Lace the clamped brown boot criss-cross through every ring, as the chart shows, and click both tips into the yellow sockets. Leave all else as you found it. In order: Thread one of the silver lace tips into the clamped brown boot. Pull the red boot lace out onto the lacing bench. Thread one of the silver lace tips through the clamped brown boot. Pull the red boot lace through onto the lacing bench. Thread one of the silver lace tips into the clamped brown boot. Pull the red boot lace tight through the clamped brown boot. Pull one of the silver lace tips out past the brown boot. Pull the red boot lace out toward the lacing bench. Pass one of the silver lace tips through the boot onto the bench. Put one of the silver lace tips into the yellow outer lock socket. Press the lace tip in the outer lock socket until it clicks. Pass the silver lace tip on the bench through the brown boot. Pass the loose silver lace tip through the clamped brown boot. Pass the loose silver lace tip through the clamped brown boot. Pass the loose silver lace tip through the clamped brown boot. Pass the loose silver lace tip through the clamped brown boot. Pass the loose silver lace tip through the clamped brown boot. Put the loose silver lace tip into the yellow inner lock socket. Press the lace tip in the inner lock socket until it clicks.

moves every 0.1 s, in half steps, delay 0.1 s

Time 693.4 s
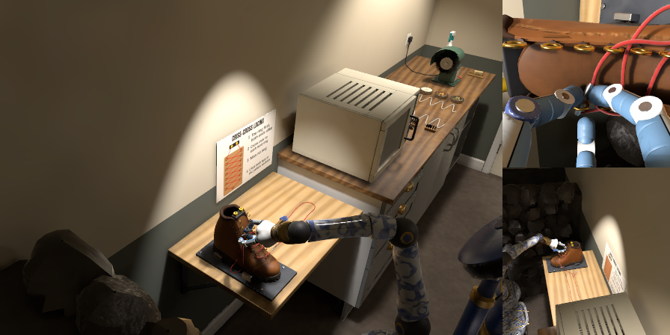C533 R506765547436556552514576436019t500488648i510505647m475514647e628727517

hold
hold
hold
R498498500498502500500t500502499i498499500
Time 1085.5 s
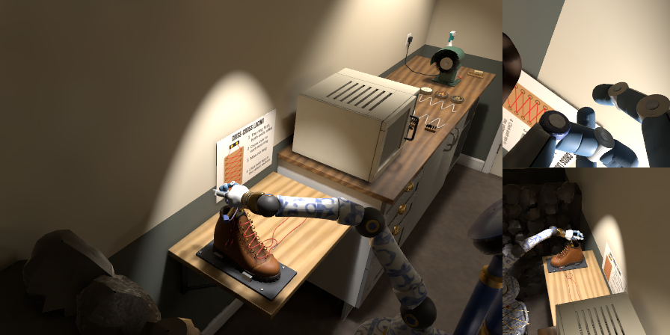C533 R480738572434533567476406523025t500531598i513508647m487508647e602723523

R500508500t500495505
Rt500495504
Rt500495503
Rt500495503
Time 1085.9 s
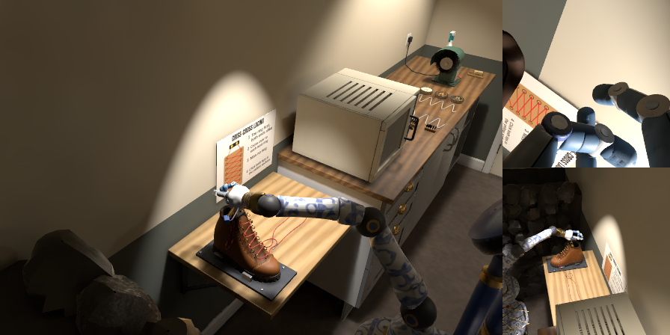C533 R480738572434534567476406524025t500530602i513508647m487508647e602722523

hold
Rt500495503
R496512501t500495503
R498514500t500496502
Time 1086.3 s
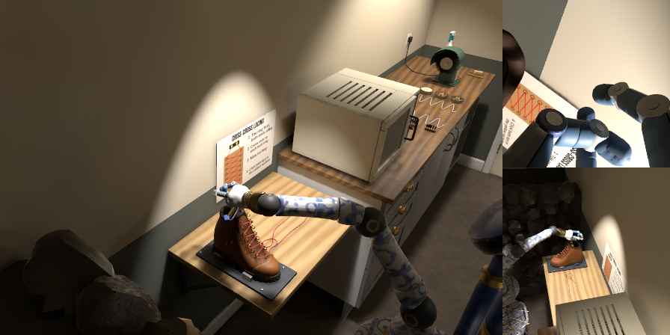C533 R480738572434535567475406525022t500526604i513508647m487508647e602723523

Rt500498501
hold
hold
hold
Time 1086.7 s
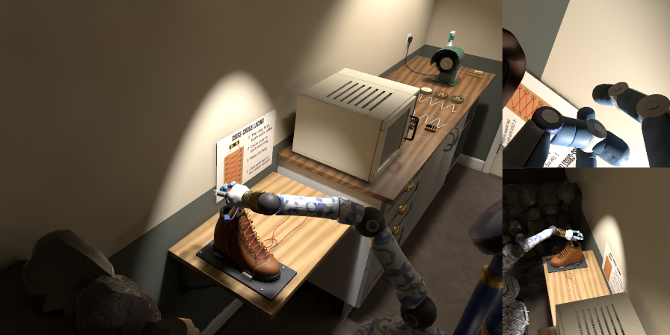C533 R480738572434536566475407526021t500525603i513508647m487508647e602723523

R496516501
Rt500499502
Rt500499502
hold
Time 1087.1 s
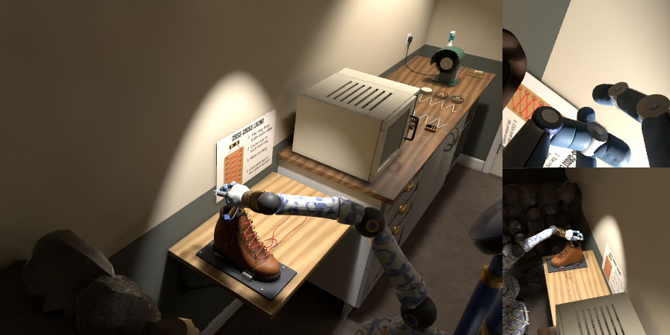C533 R480738572434537566474407526022t500526602i513508647m487508647e602723523

R498516500
hold
hold
Rt500499501
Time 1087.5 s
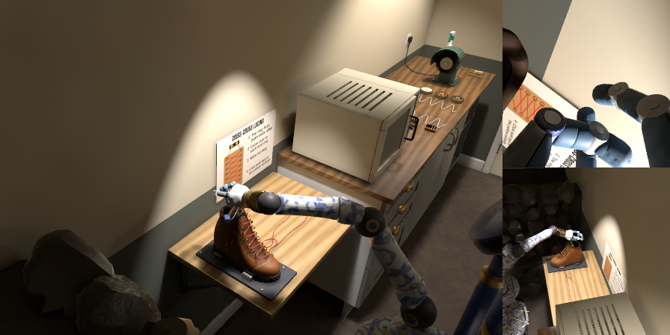C533 R481738572434537566474407526022t500527602i513508647m487508647e602723523

hold
R496518501t500498502
hold
R496520501
Rt500499502
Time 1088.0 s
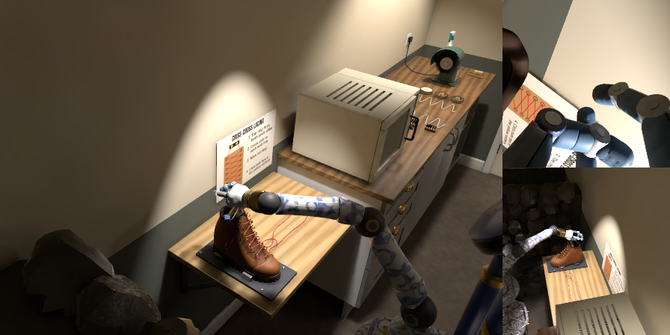C533 R481738572434537565474407527023t500527600i513508647m487508647e602723523

R496518501510502508500
hold
hold
R494520499
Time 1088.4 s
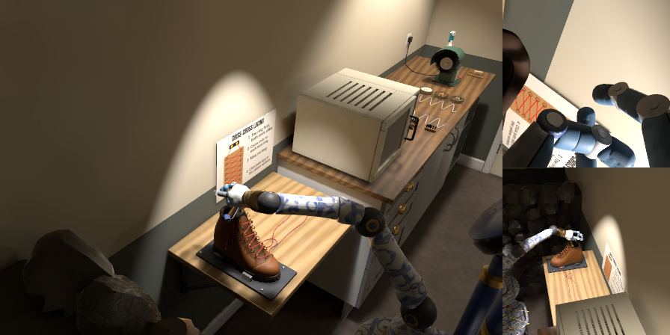C533 R481739572434538565474408528024t500529599i513508647m487508647e602723523

Rt500498502
R494522501
hold
R494520501
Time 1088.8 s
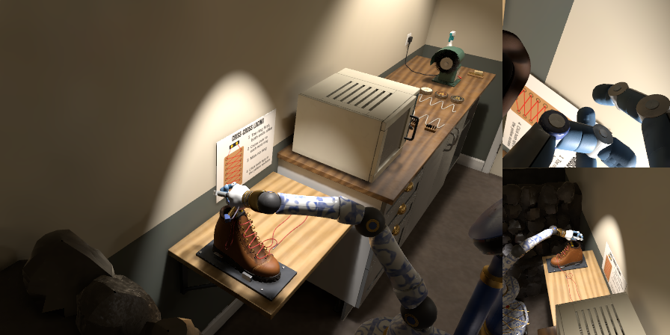C533 R481739572434538565475408529024t500529598i513508647m487508647e602723523

Rt500498503
R494520499t500499502
R494522499
R494524499
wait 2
R492526500t500499502
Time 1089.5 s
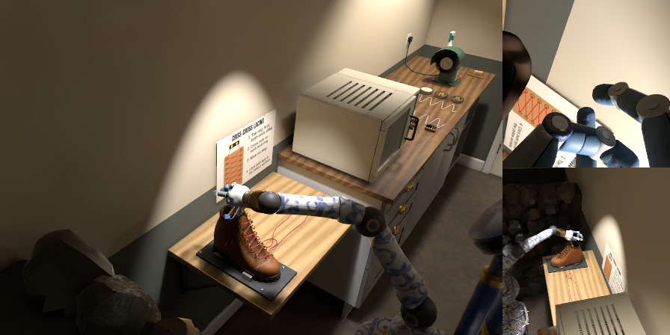C533 R481739572434538565475408530025t500531596i513508647m487508647e602723524

hold
R492528500
hold
hold
R492530500t500498502
R492532500
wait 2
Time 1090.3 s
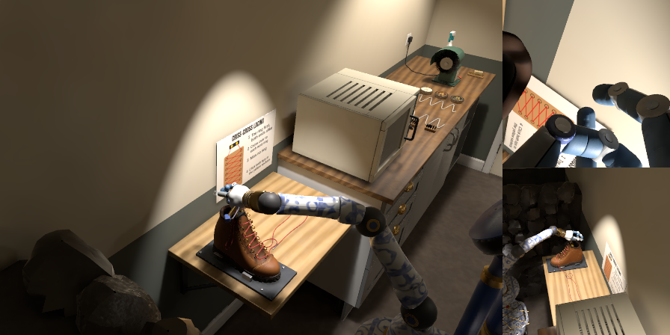C533 R481739572434538565476408530026t500532594i513508647m487508647e602723524

R490532502
R491532504t500499502
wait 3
R489532505t500498504
R487532505t500499502
hold
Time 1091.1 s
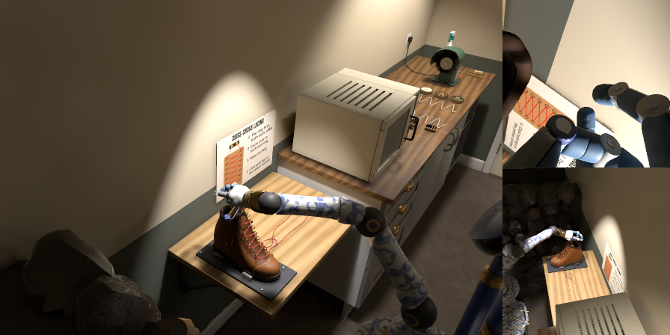C533 R481739572434538565476408530027t500533592i513508647m487508647e602723524

R487530507
Rt500498503
hold
Rt500499502
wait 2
R489524507520502506500
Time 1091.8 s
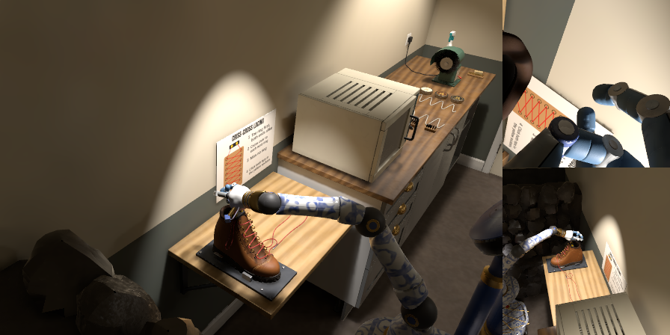C533 R481739572434538565475408530028t500535590i513508647m487508647e602723524

R489518507522502507500
R487512507524500507500t500499502
R489506507524502507500
R490496509
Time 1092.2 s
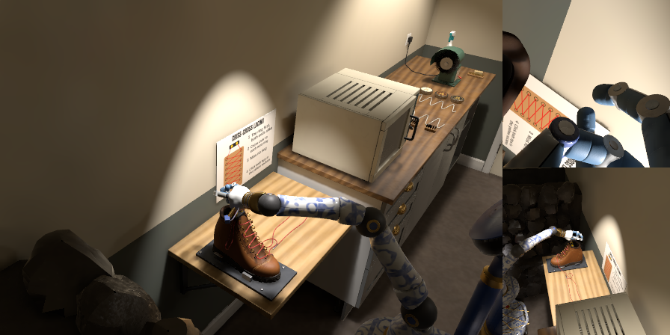C533 R481739571434535566476407526028t500535590i513508647m487508647e602723523

R494486508515502511500
R500476502512502509500
R510470489
R523478474
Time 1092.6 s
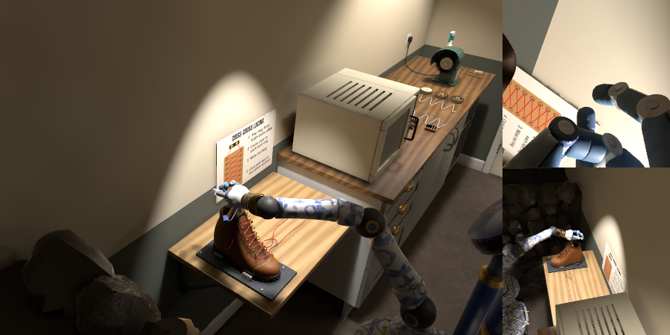C533 R480736572434529569478404518027t500534591i513508647m487508647e602722521

R535490465
R541496457
R540500460
R534500468
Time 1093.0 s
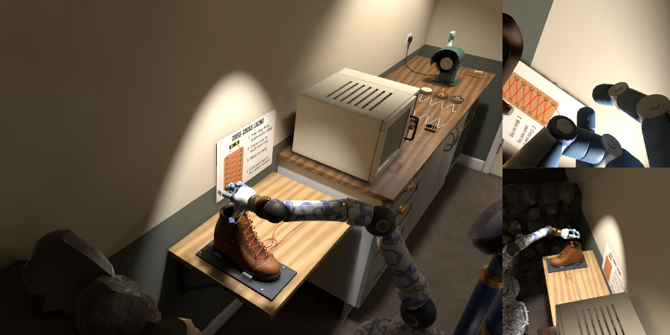C533 R486733566434526570480403516027t500534591i513508647m487508647e609716517

R523500476
R513500485
hold
R500500500
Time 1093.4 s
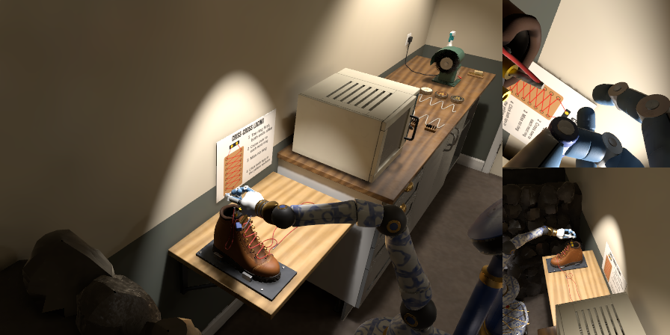C533 R492733560434526570480403516027t500534591i513508647m487508647e614712513

hold
Rt500496504
hold
Rt500496506
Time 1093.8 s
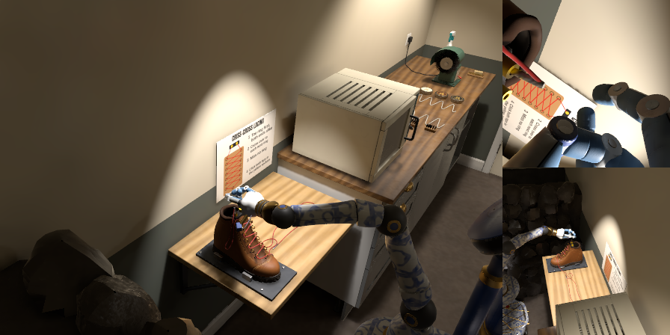C533 R492733560434526570479404516027t500533592i513508647m487508647e614712513

Rt500496507
Rt500498506
hold
Rt500499499
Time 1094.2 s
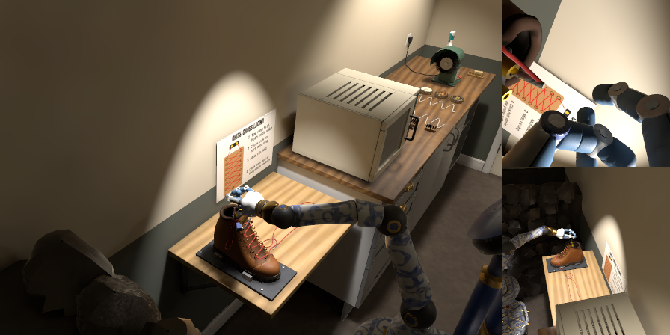C533 R492733560434526570479404516024t500528600i513508647m487508647e614712513

Rt500499499
Rt500499499
Rt500499499
Rt500500499
hold
Rt500500501
Rt500500501i505503500m495503500
Rt500501502
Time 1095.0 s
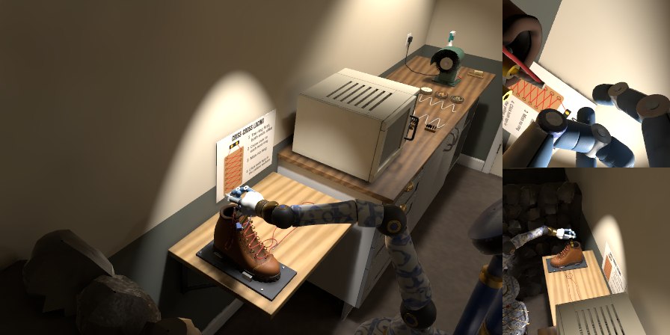C533 R492733560434526570479404516023t500527599i513508647m486508647e614712513

Rt500501502
Rt500501503
hold
hold
hold
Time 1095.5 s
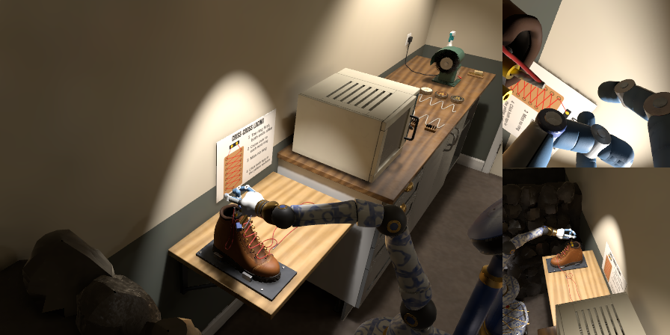C533 R492733560434526570479404516031t500529602i518511647m482510647e614712513

hold
hold
hold
R502502500498494500500
R505506497496488501500
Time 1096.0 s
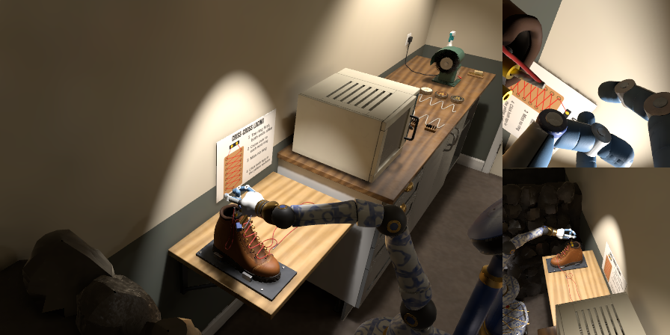C533 R492733560434526570479404516031t500529603i518511647m482511647e614712513

R510512498494478501500
R513520495493468504500
R517522494494462508500
R517524492494460510500
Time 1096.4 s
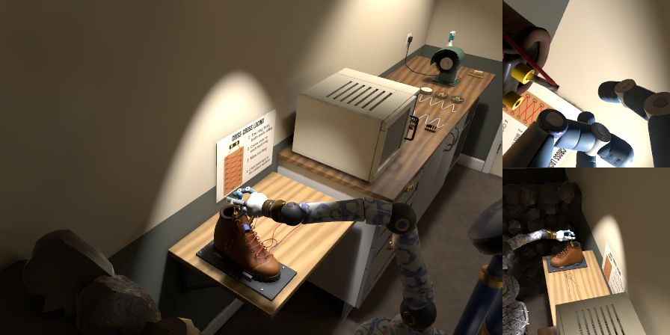C533 R493736559422527556479404517031t500528603i518511647m482511647e621709513

R513524495496468507500
R511526495497478505500
R507524494499488502500
R505522497498494500500
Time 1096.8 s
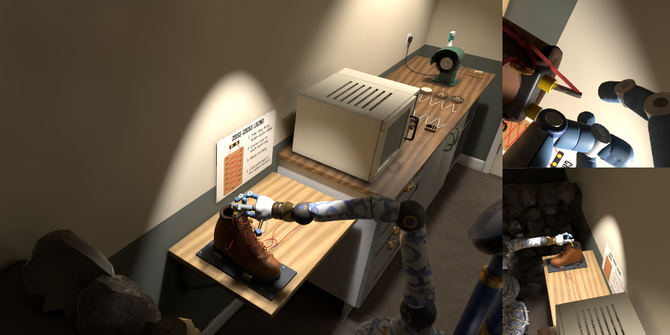C533 R496741557411524539481403515031t500529603i518511647m482511647e628708514

R503520497
R501518498
hold
R500504500
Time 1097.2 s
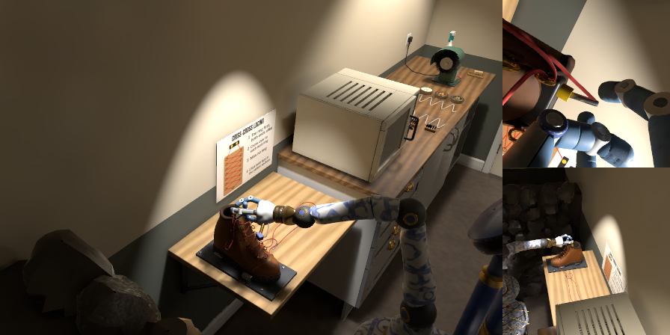C533 R496745556410524538480403515031t500528603i518511647m482511647e629708518

hold
hold
Ri496497501m504498501
hold
hold
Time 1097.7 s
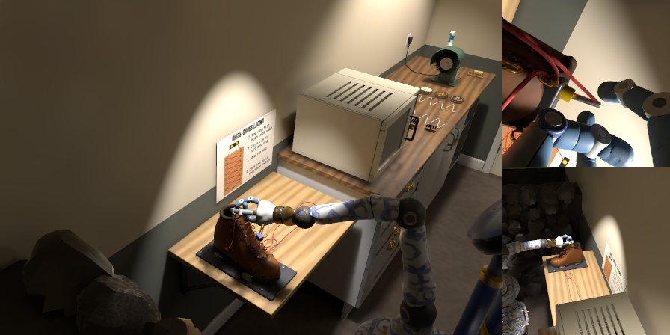C533 R496745556410524538480403515030t500529603i517510647m483510647e629709518

Ri495497500m505497500
Ri495497499m505497499
Ri494497499m506497499
Ri494497498m506496498
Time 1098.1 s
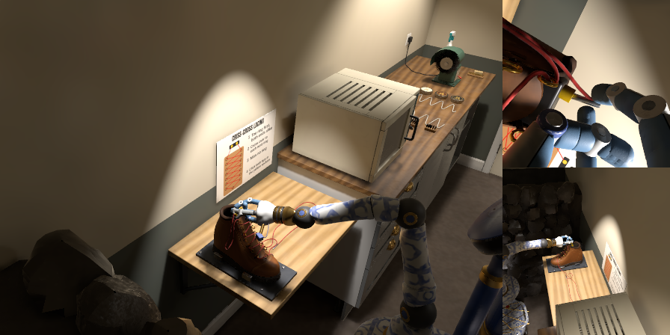C533 R496745556410524538480403515021t500529603i512506647m488507647e629709518

Ri494497498m506497498
Ri493496498m507496498
Rt500500499i493497497m507496497
Rt500500498i492497496m508496496
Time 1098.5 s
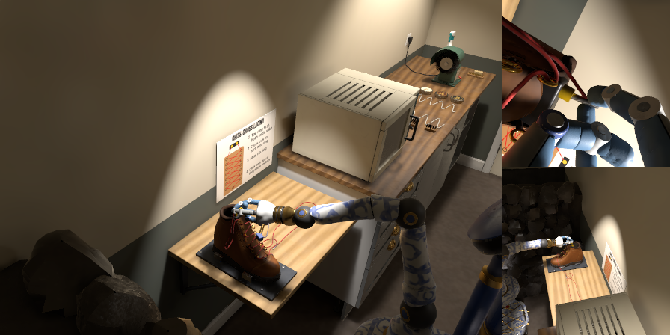C533 R496745556410524538480403515017t500528603i509504647m491505647e629709518

Rt500500499i490497495m510496495
Ri490497495
R500500500t500499499i489498495m510497495
hold
hold
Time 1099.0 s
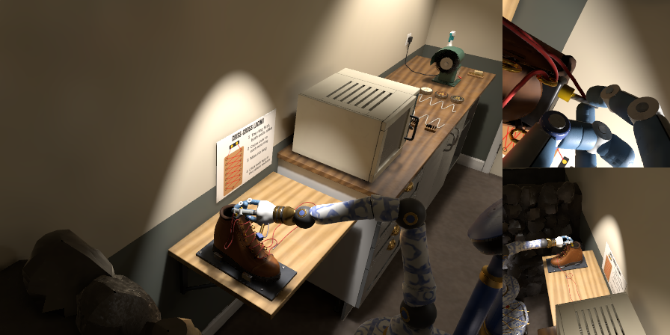C533 R496744557410524538480403515016t500528601i508504647m491504647e629709518

hold
hold
R500498500
hold
hold
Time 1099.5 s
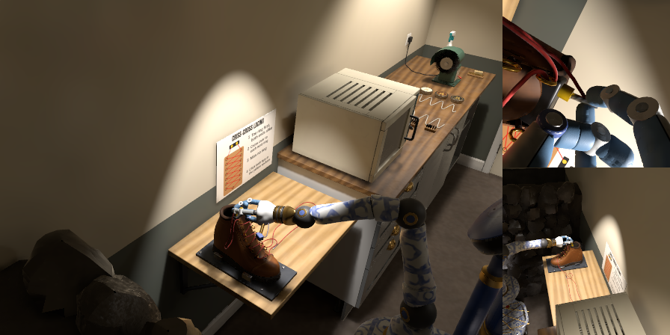C533 R496744556410524537480403515015t500527600i508504647m491504647e629708518

hold
hold
hold
R500498500
R500496500
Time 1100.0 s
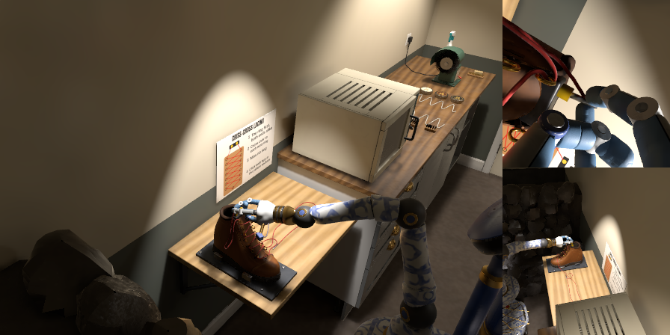C533 R496744557410524538480403515015t500527600i508503647m491504647e629708518

hold
hold
hold
hold
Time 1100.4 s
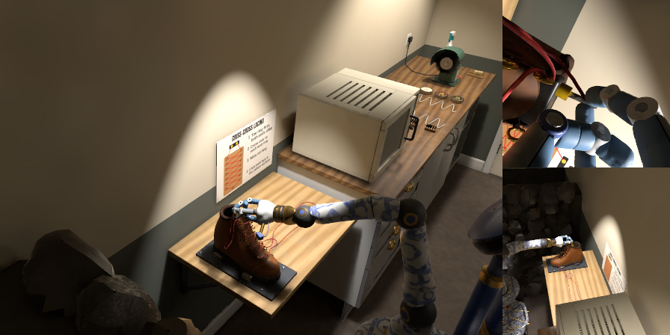C533 R496744557410524538480403515015t500527600i508503647m491504647e629708518

R498498500
hold
R500498500
hold
hold
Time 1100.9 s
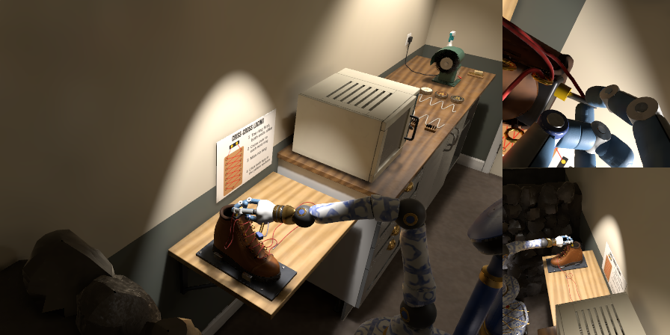C533 R496744557410524537480403515015t500527600i508503647m491504647e629708517

hold
R500498500
hold
R500498500
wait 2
R500498500
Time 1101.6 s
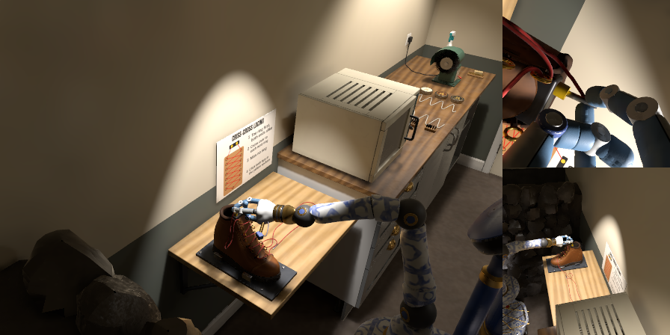C533 R496743557410524537480403515015t500527600i508503647m491504647e629708517

hold
R500498500
hold
hold
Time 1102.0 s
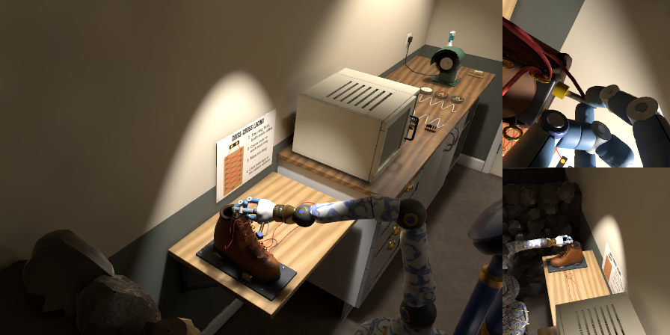C533 R496743557410524537480403515015t500527600i508503647m491504647e629708517

R500498500
R500496500
hold
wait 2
R500502502497500505500
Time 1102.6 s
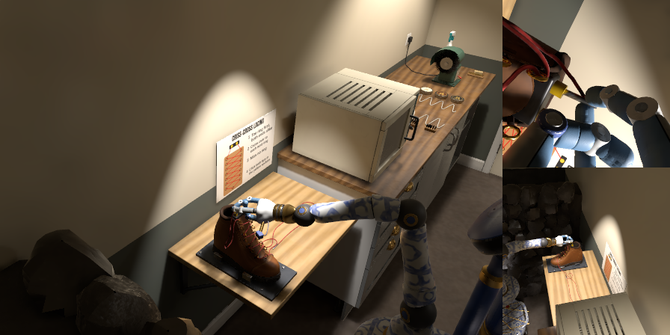C533 R496743557410524538480403515015t500527600i508503647m491504647e629708517

R500502502494500508500
R503502503492500510500
R502502500494500508500
R502502501497500505500
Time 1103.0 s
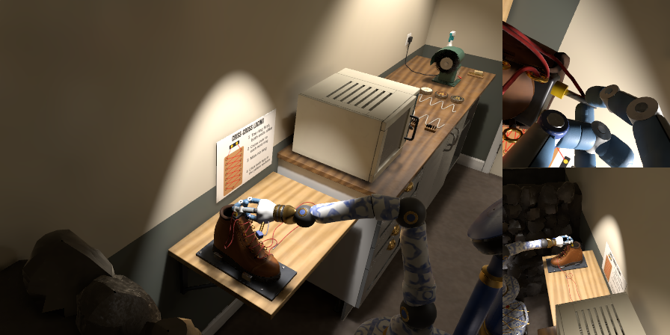C533 R496743557409521537485403518015t500527600i508503647m491504647e630709520

hold
hold
R500498500
hold
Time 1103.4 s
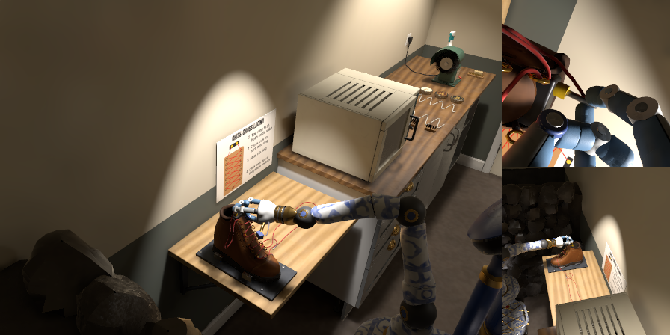C533 R496743557409520536487403520015t500527600i508503647m491504647e631710522

hold
R500500500
R500502500
hold
